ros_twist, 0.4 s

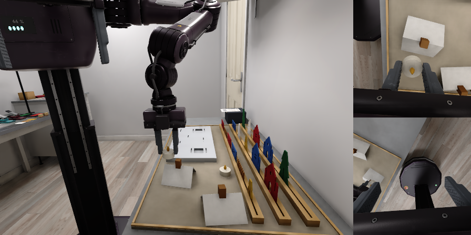R 438 69 378, 0 0 -100, 0 -100 0, 110. L 321 268 128, 0 0 -100, 56 83 0, 34. Base. Camera 739 104 349, -87 41 -27, 45 89 -7

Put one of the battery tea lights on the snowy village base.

right_twist: {linear: {x: -0.001, y: 0.000, z: 0.000}, angular: {x: 0.00, y: 0.00, z: 0.00}}
right_gripper: {position: 0.110}
left_twist: {linear: {x: -0.134, y: 0.213, z: -0.033}, angular: {x: 0.02, y: 0.01, z: 0.00}}
left_gripper: {position: 0.031}
cmd_vel: {linear: {x: 0.000, y: 0.000}, angular: {z: 0.000}}
